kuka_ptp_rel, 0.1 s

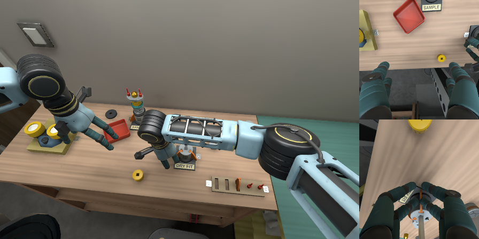R joints 67 -6 -94 79 62 -91 52, 384 93 908, 9 -12 -99, 82 57 0, 9, tips 18 -13 130, 19 12 129, -19 9 129, -19 -8 129. L joints 104 88 -103 134 91 -90 136, 340 311 1059, 0 0 -100, 0 -100 0, 112, tips 19 66 131, 19 -66 131, -19 -66 131, -19 66 131. Torso joints 789. Base. Camera 127 14 1482, 60 9 -79, 15 -99 0

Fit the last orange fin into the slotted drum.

R: PTP_REL {A1 1.28, A2 5.14, A3 -1.13, A4 7.55, A5 0.22, A6 0.36, A7 -2.72}
R: GRIP(13.8)
L: PTP_REL {A1 0.03, A2 -0.09, A3 0.03, A4 -0.01, A5 0.05, A6 -0.05, A7 0.08}
